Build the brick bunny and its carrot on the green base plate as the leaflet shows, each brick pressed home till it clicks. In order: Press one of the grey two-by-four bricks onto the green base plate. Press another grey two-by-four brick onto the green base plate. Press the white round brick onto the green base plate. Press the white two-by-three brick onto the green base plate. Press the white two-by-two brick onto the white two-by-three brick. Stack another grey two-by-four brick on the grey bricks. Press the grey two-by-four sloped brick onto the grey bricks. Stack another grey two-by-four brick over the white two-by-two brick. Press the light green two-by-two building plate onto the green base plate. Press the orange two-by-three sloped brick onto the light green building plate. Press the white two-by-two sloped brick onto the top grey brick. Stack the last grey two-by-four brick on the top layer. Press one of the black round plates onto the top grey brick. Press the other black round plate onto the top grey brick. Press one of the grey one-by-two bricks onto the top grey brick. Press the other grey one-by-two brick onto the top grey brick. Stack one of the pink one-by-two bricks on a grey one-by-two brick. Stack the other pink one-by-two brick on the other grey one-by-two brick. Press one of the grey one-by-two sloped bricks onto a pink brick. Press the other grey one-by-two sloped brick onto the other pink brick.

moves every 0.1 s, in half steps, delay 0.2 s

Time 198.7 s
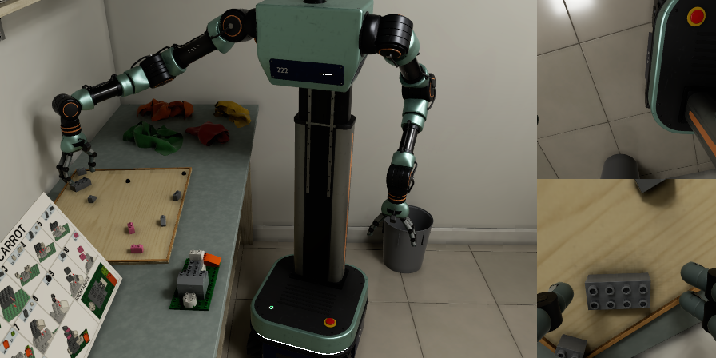C529 R334705633500600499442499418078t500452645i512547647m488547646e401631677 L595762615501600500407501538126t500575645i512426647m488426647e618647666

hold
hold
hold
hold
hold
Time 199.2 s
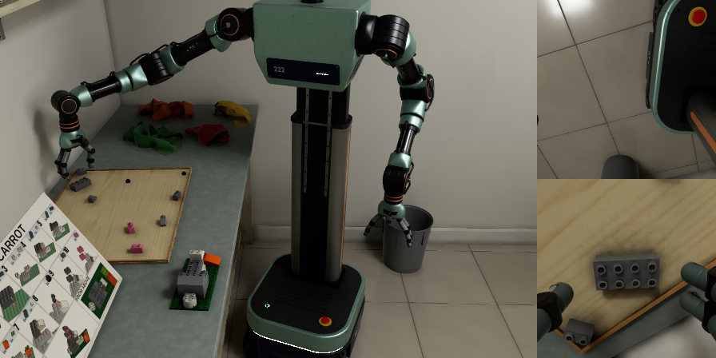C529 R336703633499600499442498419078t500452645i512547647m488547646e401631677 L597763615500600501408500538126t500575645i512426647m488426647e619647666

hold
hold
hold
R500520500
R498542501
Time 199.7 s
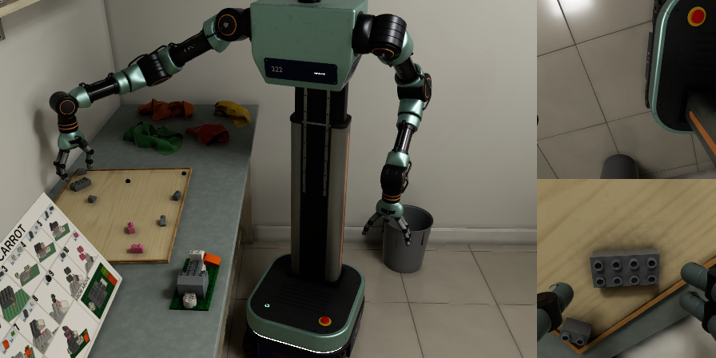C529 R335703634499600499442498419078t500452645i512547647m488547646e401631677 L596762615500600500408500538126t500575645i512426647m488426647e619647666

R502546499
R502538499
R502520499
hold
R503498501
